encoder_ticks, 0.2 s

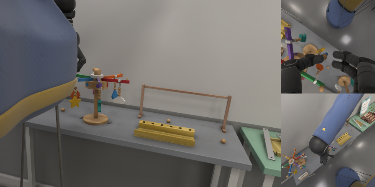R joints 109 10 -111 124 -66 6 80, 524 83 243, -1 0 -100, -53 85 0, 22, tips 0 -23 158, 15 21 160, -15 21 160. Torso joints 780. Base. Camera -210 -390 404, 94 20 -26, 23 -97 9
3287,2163,788,3460,1302,2120,2954,22,0,-23,158,15,21,160,-15,21,160,780,0,0,2048

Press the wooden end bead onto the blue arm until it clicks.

3292,2150,783,3464,1313,2113,2816,22,0,-23,159,15,22,160,-15,21,160,780,0,0,2048
